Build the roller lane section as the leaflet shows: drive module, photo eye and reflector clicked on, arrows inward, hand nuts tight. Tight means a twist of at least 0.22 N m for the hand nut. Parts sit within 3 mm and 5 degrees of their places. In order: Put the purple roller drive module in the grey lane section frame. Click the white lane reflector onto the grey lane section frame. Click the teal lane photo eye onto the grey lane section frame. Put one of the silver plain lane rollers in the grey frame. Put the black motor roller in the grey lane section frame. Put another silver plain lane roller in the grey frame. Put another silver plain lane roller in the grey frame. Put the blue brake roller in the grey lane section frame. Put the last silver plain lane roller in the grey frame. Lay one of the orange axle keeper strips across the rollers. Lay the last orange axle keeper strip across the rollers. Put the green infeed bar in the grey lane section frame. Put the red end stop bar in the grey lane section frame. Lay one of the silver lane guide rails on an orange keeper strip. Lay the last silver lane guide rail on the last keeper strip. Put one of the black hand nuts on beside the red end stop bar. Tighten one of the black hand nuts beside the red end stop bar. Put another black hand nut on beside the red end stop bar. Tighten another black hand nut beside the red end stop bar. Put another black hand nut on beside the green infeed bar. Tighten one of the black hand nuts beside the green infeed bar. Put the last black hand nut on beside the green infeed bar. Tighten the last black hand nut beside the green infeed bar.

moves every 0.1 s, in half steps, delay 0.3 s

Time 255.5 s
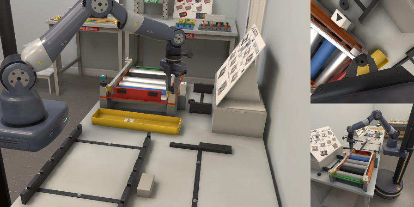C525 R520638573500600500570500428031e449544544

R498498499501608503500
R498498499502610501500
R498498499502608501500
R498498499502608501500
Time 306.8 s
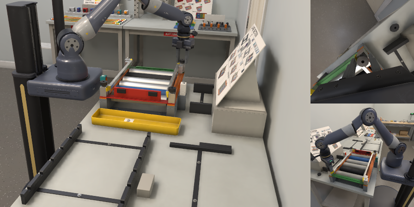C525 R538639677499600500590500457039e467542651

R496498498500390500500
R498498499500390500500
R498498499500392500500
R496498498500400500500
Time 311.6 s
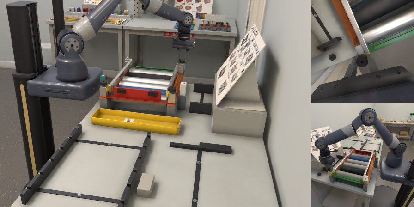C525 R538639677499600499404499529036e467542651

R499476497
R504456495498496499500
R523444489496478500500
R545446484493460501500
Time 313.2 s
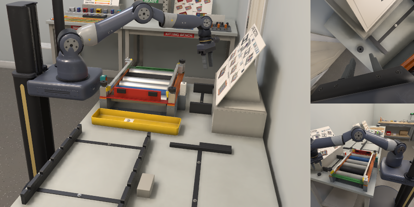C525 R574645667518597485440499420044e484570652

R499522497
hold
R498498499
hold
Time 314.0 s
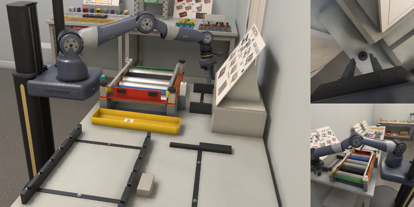C525 R578661666521597486447499415044e487580652

R503534495
R500520496
R499506497
hold
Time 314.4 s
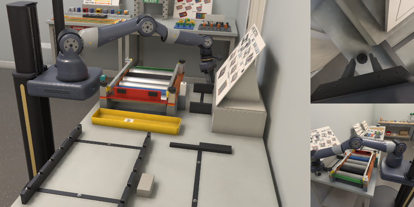C525 R579665665521597486447499415044e488584651

hold
R496498498500500500460
R496498498500500500460
R498498499500500500460
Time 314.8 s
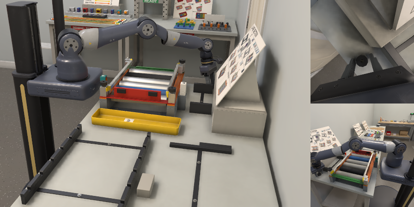C525 R579669665521597486447499415044e489587651

R498498499500500500465
hold
hold
R498484499
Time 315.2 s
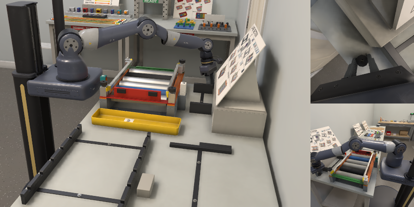C525 R579669665521597486447499415032e489587651

R496462498
R493434501500496500500
R488410501500494500500
R479394503500488500500
R463386507500478500500
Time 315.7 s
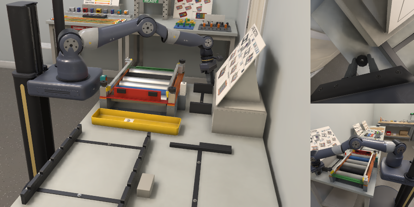C525 R579666665521597486447499415031e488584651

R446390512500464500500
R428402517502448501500
R412422523502430501500
R405446524499420502500
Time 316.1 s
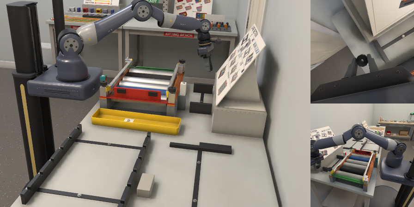C525 R573642666523597489459499409031e482565650

R403468523499414502500
R408484523501412503500
R410492522502412501500
R413498521500412500500
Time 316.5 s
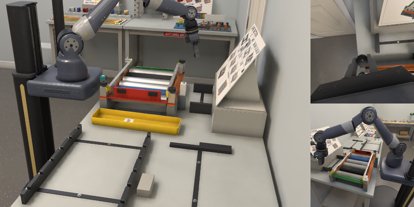C525 R555627671526597502512499401031e467540647

R413498521500412500500
R414498519499412502500
R415498517499412502500
R417500516501412503500
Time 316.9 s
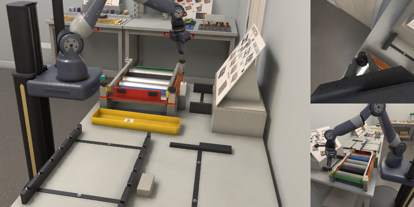C525 R536626676519597518570500429031e455529644

R415500516502410501500
R414498515500410500500
R412498514500412500500
R414500515500412500500
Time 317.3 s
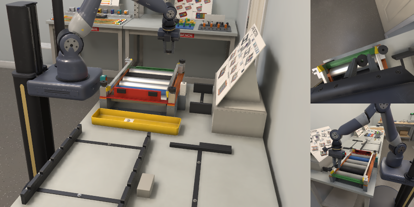C525 R520626680505597525598501478031e448524642

R412500514499412502500
R408498512499412502500
R404500512502412501500
R399504512502412501500
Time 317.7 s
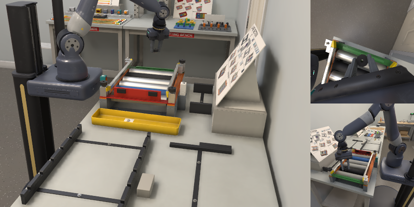C525 R501626684489597523590500543031e443521643

R401508513500418500500
R404512512500426500500
R420518511500444500500
R444524507500464500500
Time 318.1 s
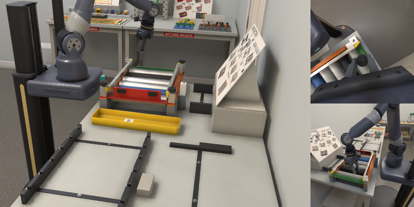C525 R478627687475596509537500593031e436519646

R470520503501482503500
hold
R496500498500498500500
R499498497
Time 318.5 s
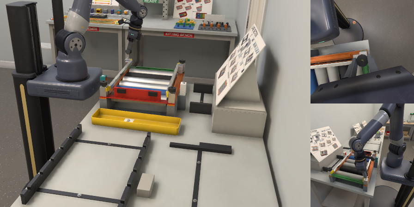C525 R463631689474596500501501600031e430517649

hold
hold
hold
R501500498
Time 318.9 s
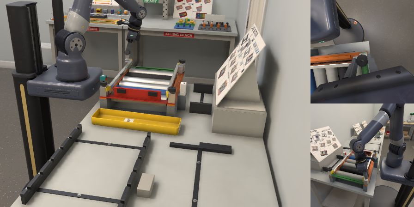C525 R462632690473596499499501600031e430517650

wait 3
R499510497
R499522497
R499526497
R499524497
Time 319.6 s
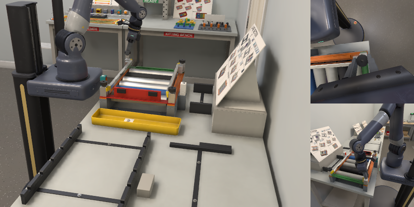C525 R463632690473596499500501600031e430518650

hold
R499506497
hold
hold
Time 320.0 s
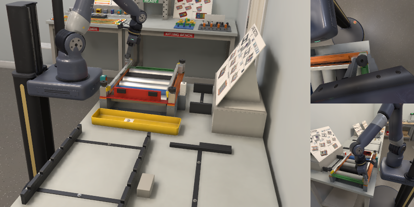C525 R463637690473596499500501600031e433519652

R499504497501500498511
R499500497502498496500
R499500497501482487500
R501498498504464478500
R501500498505448469500
R501500498509442467500
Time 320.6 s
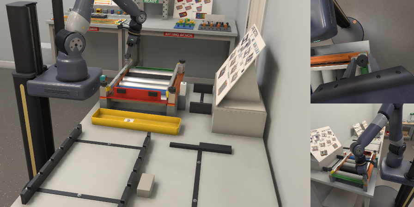C525 R463637689474597500499500600042e432519652

R501498498508446477500
R501498498505456489500
R501500498502474496500
hold
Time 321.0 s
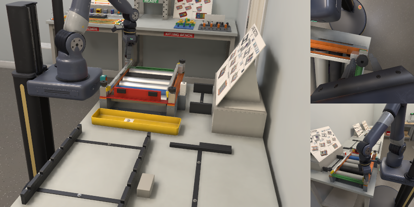C525 R463637690495600498465500594042e425516650

hold
R499498497500512500460
R499498497500530500460
R498500499500562500460
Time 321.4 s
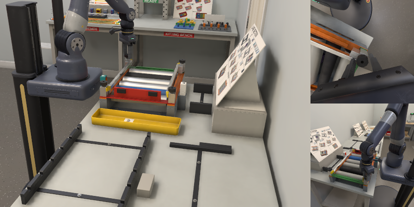C525 R463637690500600500445500584042e424515649

R498500499500592500500
R500500500500608500500
R500502500500610500500
R501502498500610500500
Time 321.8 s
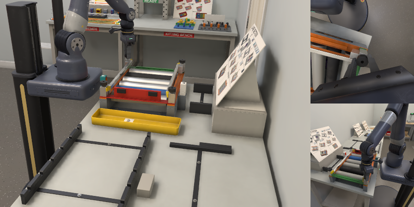C525 R463637690500600500467500594033e424515649

R501502498500610500500
R501502498500608500500
R501502498500608500500
R501502498500612500500
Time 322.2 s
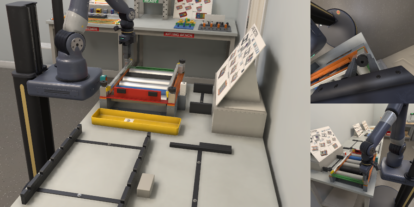C525 R463637690500600499537500593033e424515649

R501502498500612500500
R501502498500610500500
R501502498502610501500
R499502497502610501500
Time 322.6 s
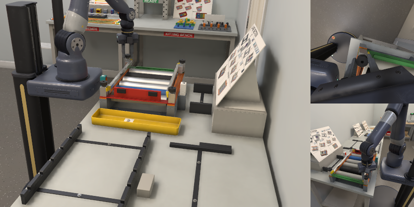C525 R463637690500600499596500527033e424515649

R499502497500610500500
R499502497499610502500
R499502497502610501500
R499502497502610501500
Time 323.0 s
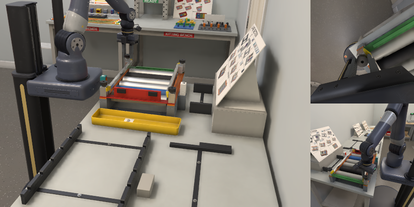C525 R464637690500600499585500448033e424516649

R499502497502608501500
R499502497500612500500
R499502497502610501500
R499502497502612501500
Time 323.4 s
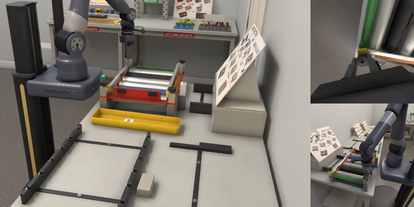C525 R464637690499600499521499402033e424516649

R499502497500610500500
R499502497500608500500
R499502497500610500500
R499502497500610500500
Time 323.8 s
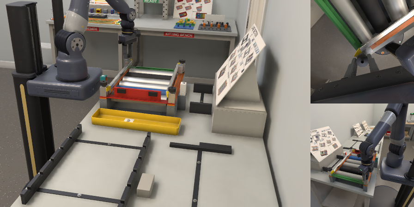C525 R464637689499600500441499419033e424516649

R499502497500608500500
R498502499500610500500
R498502499500602500500
R498502499500564500500
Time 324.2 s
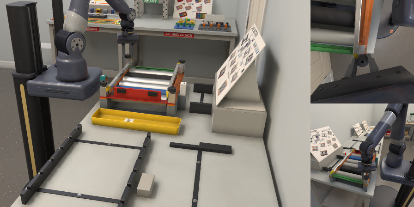C525 R463637689499600500401499487033e424515649

R498502499500524500500
hold
hold
R499502497500488500510
